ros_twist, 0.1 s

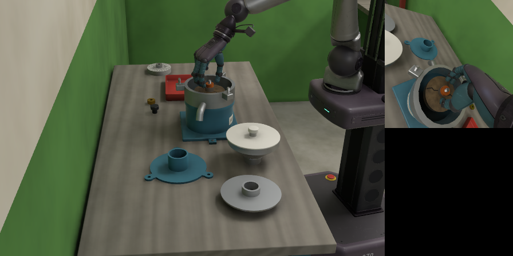R 576 58 166, 0 0 -100, 94 35 0, 45, tips 15 17 125, 24 77 125, 7 77 125, -10 40 66, -21 39 60. Base. Camera 996 1455 784, -22 -85 -48, -97 25 0

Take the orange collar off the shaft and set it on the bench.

twist: {linear: {x: -0.002, y: 0.002, z: -0.003}, angular: {x: 0.00, y: 0.00, z: 0.00}}
gripper: {position: 0.045}
thumb: {thumb_x: 0.000, thumb_y: 0.000, thumb_z: 0.000}
index: {index_x: 0.000, index_y: 0.000, index_z: 0.000}
middle: {middle_x: 0.000, middle_y: 0.000, middle_z: 0.000}
ring: {ring_x: 0.000, ring_y: 0.000, ring_z: 0.000}
little: {little_x: 0.000, little_y: 0.000, little_z: 0.000}
cmd_vel: {linear: {x: 0.000, y: 0.000}, angular: {z: 0.00}}
